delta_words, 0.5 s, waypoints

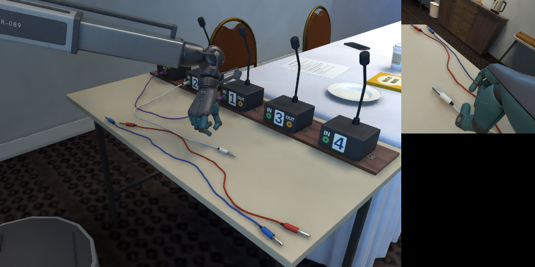R 33 496 884, 23 96 -13, -49 0 -87, 11, tips 17 27 104, 18 69 105, 6 36 87, -8 32 78, -18 32 70. Base. Camera 549, 0 49 87, 100 1 0

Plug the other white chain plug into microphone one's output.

R right 23 down 28 near 17 cw 8 close 1t499500500i500500500m500500499r500499499l500500500 B500500500
